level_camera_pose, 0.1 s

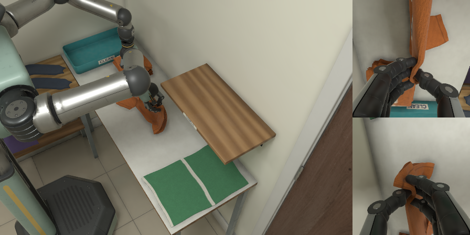R -81 1208 1029, 31 95 3, -83 29 -47, 1, tips 0 -8 145, 23 0 145, 0 10 148, -23 2 145. L -220 1213 1286, 1 100 0, -87 1 -49, 2, tips 0 13 145, 23 0 146, 0 -7 148, -23 0 144. Base. Camera 2130, 1 78 62, 100 -1 0
R480802507531595503417529453001t500500500i500500500m500500500r500500500 L445803572501600500413501451002t500500500i500500500m500500500r500500500 B500500500

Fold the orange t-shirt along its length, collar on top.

R477804506530595505416529453000t500510495i500498499m500492497r500498499 L443806570503600501413503451000t500489495i500504498m500509496r500501499
